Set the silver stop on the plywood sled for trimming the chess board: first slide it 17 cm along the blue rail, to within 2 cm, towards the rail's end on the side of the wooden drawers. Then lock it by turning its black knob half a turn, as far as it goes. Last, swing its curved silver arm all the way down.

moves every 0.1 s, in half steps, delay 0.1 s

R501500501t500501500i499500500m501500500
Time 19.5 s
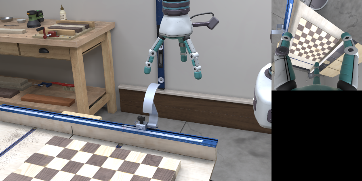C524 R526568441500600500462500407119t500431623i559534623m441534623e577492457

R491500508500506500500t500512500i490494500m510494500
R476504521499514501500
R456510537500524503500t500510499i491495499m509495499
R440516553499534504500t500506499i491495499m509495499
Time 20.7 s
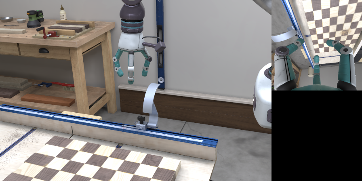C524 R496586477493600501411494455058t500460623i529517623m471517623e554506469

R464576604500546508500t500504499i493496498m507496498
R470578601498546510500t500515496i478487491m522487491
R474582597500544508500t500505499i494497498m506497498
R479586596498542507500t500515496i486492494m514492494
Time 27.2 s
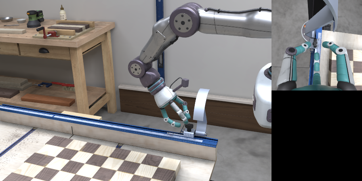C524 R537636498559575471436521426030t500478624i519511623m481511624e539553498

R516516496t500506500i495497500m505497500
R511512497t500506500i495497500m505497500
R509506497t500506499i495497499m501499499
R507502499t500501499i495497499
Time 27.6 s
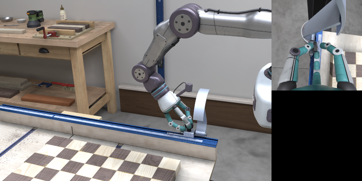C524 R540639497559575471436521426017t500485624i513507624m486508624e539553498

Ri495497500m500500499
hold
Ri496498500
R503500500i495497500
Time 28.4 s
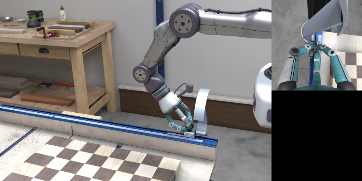C524 R540640497559576471436521426011t500485623i505503623m486508623e539553498

R500500503547560477500t500511495i490494493m511493494
R500502503558576471500t500513494i489493492m512493493
R500502503567588466500t500515493i487492491m513492493
R500500503570590466500t500516492i487492490m514491492
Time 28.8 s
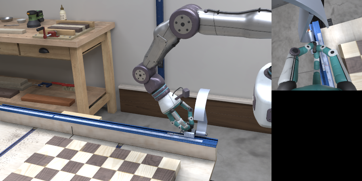C524 R540640497559576471420547463008t500484623i504502622m489507622e539554498

R500500503570592466500t500517491i486491490m513491492
R500500503571592464500i486490489m513491491
R500502503570594463500i485489489m514491491
R501502501571594462500t500519490i483488489m514490491
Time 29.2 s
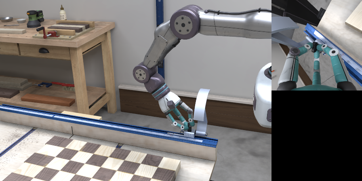C524 R540640499558576470434565538013t500482625i507504622m488507623e540554499

R503502500571594462500t500519490i482489487m513493491
R504500501570594463500
R506498503568592464500
R507494504567590466500
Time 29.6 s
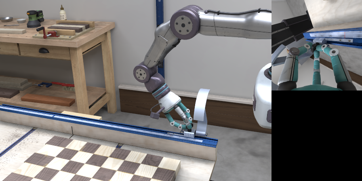C524 R540641499557576469491543590009t500483624i505503620m491505622e540554500

R508496503564588466500i485491490m507496496
R508496503561584468500
R507496502554576473500t500517492m508495494
R506498503546564478500
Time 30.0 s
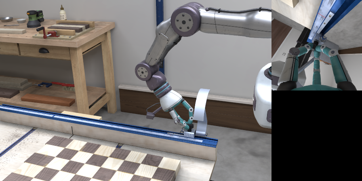C524 R541640500556577469551497586003t500484623i503502620m495503619e541552500

R503500503527540485500
R501502501513518493500
hold
hold
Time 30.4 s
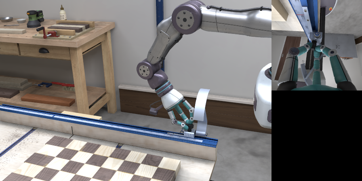C524 R542639500555578469572475565005t500481624i503502621m495503618e541551501

R497502503m508496495
Rt500514493i493496494m503498498
Rt500504497i506503500m494504502
R494502503t500498498i515509502m487508504
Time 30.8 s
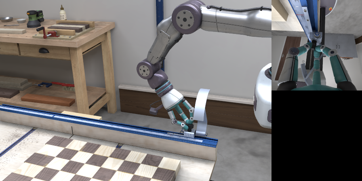C524 R541639500555578469572475565006t500481624i503502621m495503618e541551501

R493502504t500497499i515508503m485509505
R494498503m484509505
R493490501500500500500i505503501m487507504
R491482503500498500500m491505502
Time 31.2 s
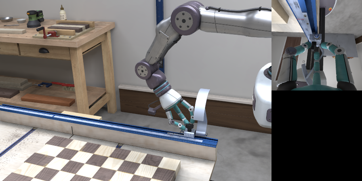C524 R540639501555577469572474564029t500478623i518510623m482511623e541552500

R487472507493492504500m500500501
R487466513487484507500m504498499
R493468513481476510500
R498478510480474511500
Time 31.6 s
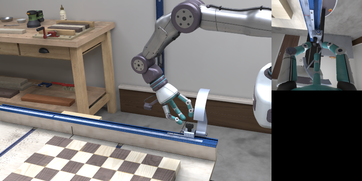C524 R537633502555577470567480571032t500478623i519511623m479512624e541550500

R503486506486480508500
R503492503493490504500
hold
hold
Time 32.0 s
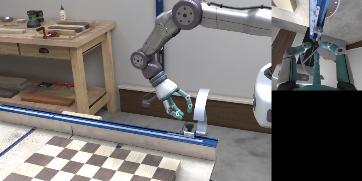C524 R537631503555578469560489580031t500478623i519511623m481511623e542548501

hold
hold
hold
R504500501
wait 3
R507496510487480515500t500488500i511506500m490506500
R514494517475462529500t500484500i515509500m486508500
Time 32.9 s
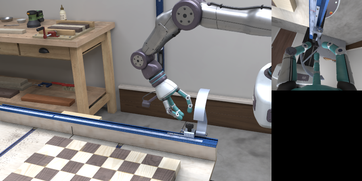C524 R537631503555577469560489580031t500478623i519511623m481511623e542548501

R527492513474458531500
R537494498481468521500t500493500
R537500484489480511500
R530506476497492503500
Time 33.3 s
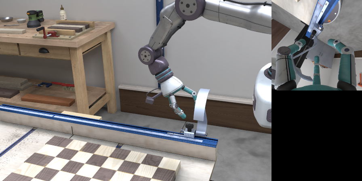C524 R542630504548582470537512592062t500462623i533519623m467519623e545539503

R512510475509504497500
R495512474517516495500
R485510476528530495500
R482508478535542496500
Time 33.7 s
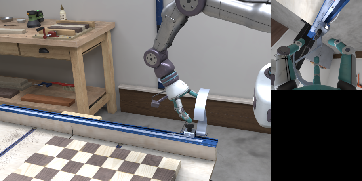C524 R544632500549583472539508592064t500461623i534519623m467519623e544538500

R481504474537542501500
R479502467532532505500
R478506454518504510500
R478512446505480511500
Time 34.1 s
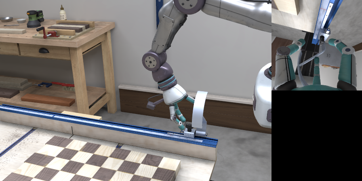C524 R539634493542589482562486577065t500461623i534519623m465520623e541534491

R485522450496468507500m503498500
R491528462493470501500
R495534474492476497500
R497536483492480497500
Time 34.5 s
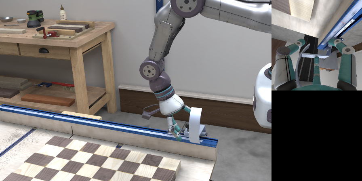C524 R535638484542590488548489587064t500461623i534519623m466519623e538537484

R499538487494484497500
R502538490493484498500
R503534494493484501500
R506528500491482506500
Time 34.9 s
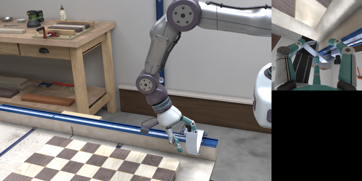C524 R534645480546588490537492593063t500461623i534519623m467519623e535545481

R507522502491482508500
R507518502491480508500
R507516502491480508500m499501500
R506514500491480508500
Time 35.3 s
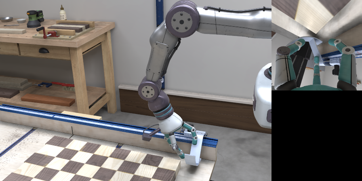C524 R535650480543590490525498597063t500461623i534519623m468518623e534548481

R506510500494484506500m498501500
R506508500494488503500m498501500
Rm498501501
R504504501m497502501
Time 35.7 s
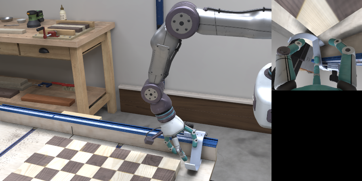C524 R536652480541591491513504599063t500461623i534519623m468518623e534549480

Rm496502501
hold
Rm495503501
R501492501499498501500t500489500i510506500m484509500
R499478493499496501500t500482500i515509500m475514499
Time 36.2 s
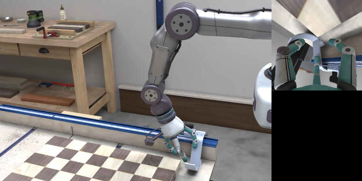C524 R535653479541591491512504599063t500461623i534520623m468518623e534549480

R496452487500494506500m473515497
R496424484503492514500m477513495
R496398482504492524500m494504498
R496384479505490531500m506497501
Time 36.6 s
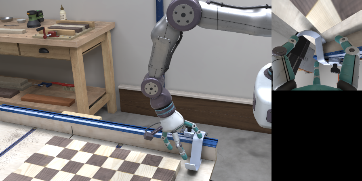C524 R534644477538592493508504600104t500444623i548528624m443533622e535540477

R496386479504490533500m509495503
R495396480504490530500m507496502
R495416483502492525500
R496442487503494517500m502499500
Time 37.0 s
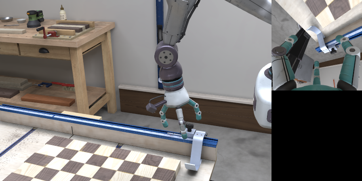C524 R533621472514599499500501600101t500443623i548528623m449529623e549511470

R499468493500498508500
R499488499500500503500
hold
hold
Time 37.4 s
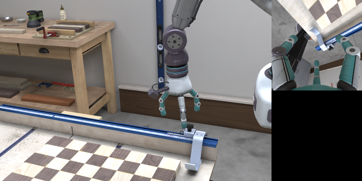C524 R532615470508600499498501600100t500443623i548528623m450529623e553508469

hold
hold
hold
hold
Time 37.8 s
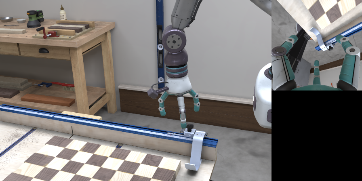C524 R532615470508600499498501600100t500443623i548528623m451529623e553508469

hold
hold
hold
hold
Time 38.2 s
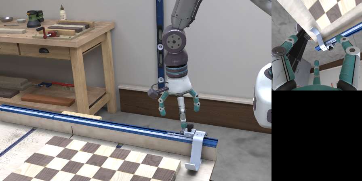C524 R532615470508600499498501600100t500443623i548528623m451529623e553508469

done
